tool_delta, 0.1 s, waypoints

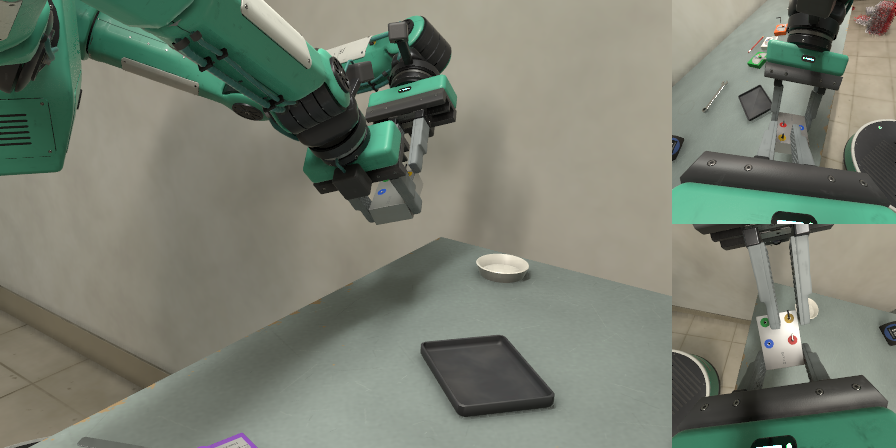R 69 281 863, 48 75 45, 87 -32 -39, 50. L 86 236 899, -15 59 -79, -87 31 40, 20. Camera 408, 0 33 94, 100 0 0

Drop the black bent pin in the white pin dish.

R500499500500501500490 L500500500500500500480
